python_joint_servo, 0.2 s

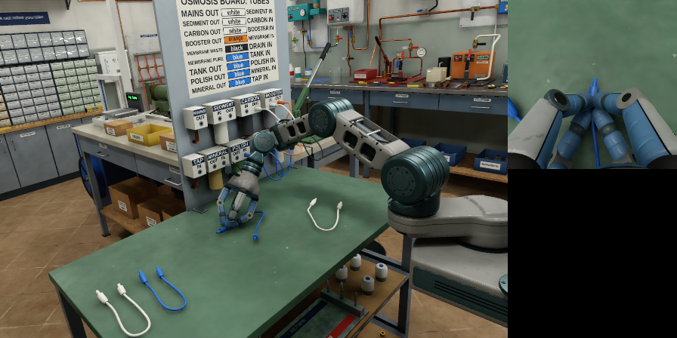R joints -41 48 59 63 -66 44 88, 645 297 22, -4 67 -74, 75 -47 -47, 4, tips 0 -11 159, 12 0 158, 0 13 158, -13 0 158. Torso joints 579. Base. Camera -133 903 538, 69 -64 -34, -70 -71 -8
arm.servo_j([-0.722, 0.843, 1.035, 1.101, -1.159, 0.761, 1.532])
arm.gripper.move(0.004)
arm.move_thumb(0.000, -0.011, 0.159)
arm.move_index(0.012, 0.000, 0.158)
arm.move_middle(0.000, 0.013, 0.158)
arm.move_ring(-0.013, 0.000, 0.158)
torso.move(0.579)
base.move(0.000, 0.000, 0.000)

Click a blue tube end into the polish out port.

arm.servo_j([-0.721, 0.842, 1.038, 1.102, -1.154, 0.765, 1.533])
arm.gripper.move(0.000)
arm.move_thumb(0.000, -0.004, 0.158)
arm.move_index(0.005, 0.000, 0.157)
arm.move_middle(0.000, 0.014, 0.158)
